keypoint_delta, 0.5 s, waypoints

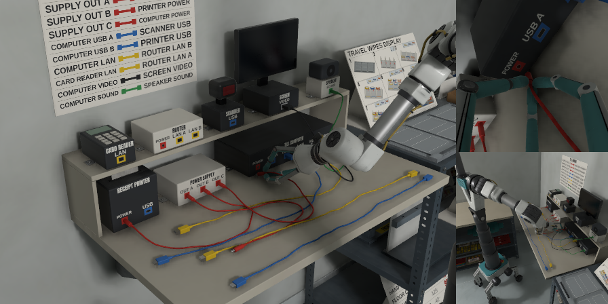R 113 748 1451, -61 56 57, 41 83 -38, 5, tips 0 -12 199, 6 4 199, -6 4 199. Base. Camera 1621, 0 42 91, 100 1 0

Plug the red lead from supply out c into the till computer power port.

R500500500502504498498496502t500509499i497497499m501498500 B500500500
